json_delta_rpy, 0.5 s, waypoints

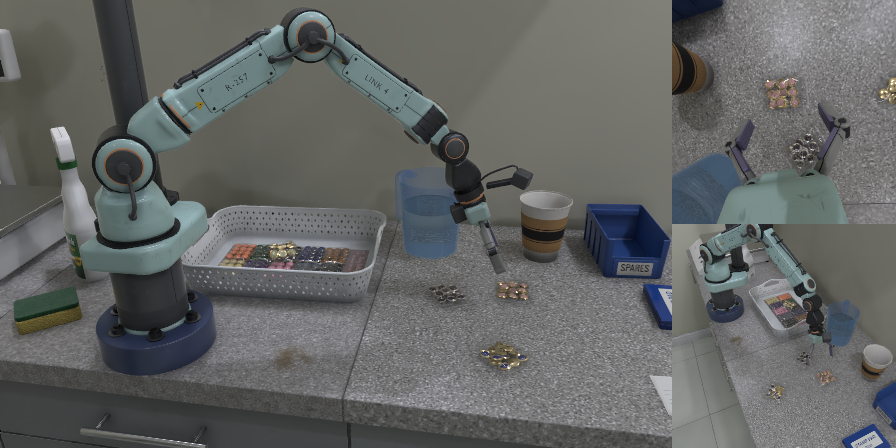R 494 215 70, 40 4 -92, 11 -99 0, 80. Camera 451 -690 521, -22 89 -40, 97 22 -4

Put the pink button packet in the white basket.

{"arm": {"position": {"x": 15.4, "y": 2.3, "z": -30.9}, "rotation": {"roll": 0.1, "pitch": -0.2, "yaw": 0.0}}}
